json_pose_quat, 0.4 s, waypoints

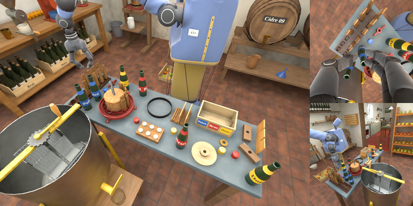R 493 -709 264, -1 4 -100, -38 92 4, 18, tips 0 -21 177, 15 20 178, -15 20 178. Base. Camera 1216 -144 824, -65 -10 -75, -17 99 1
{"arm": {"position": [0.493, -0.709, 0.264], "rotation": [0.002, 0.194, -0.981, -0.019], "gripper": 0.018, "thumb": [0.000, -0.021, 0.177], "index": [0.015, 0.020, 0.178], "middle": [-0.015, 0.020, 0.178]}, "base": [0.000, 0.000, 0.000]}

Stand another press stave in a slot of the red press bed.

{"arm": {"position": [0.457, -0.777, 0.211], "rotation": [-0.002, -0.070, -0.997, -0.016]}}
